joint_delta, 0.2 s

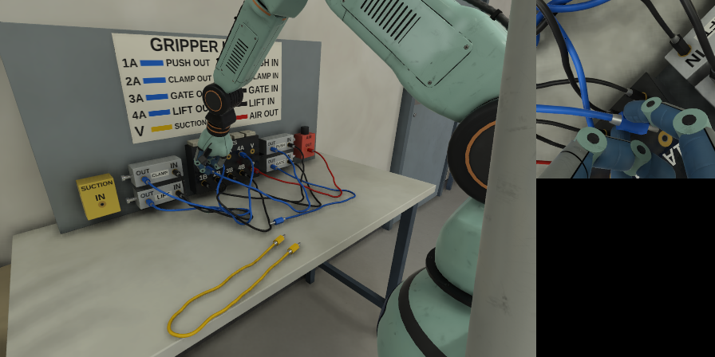R joints -6 36 93 -20 17 13, 639 44 123, 46 -4 -89, 88 18 45, 20, tips 0 28 102, 12 0 143, -14 2 144. Torso joints 281. Base. Camera -83 405 413, 72 -58 -37, -63 -78 -1

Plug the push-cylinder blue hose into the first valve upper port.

R481523468371532666485t500500500i485499492m517496491 B500500500
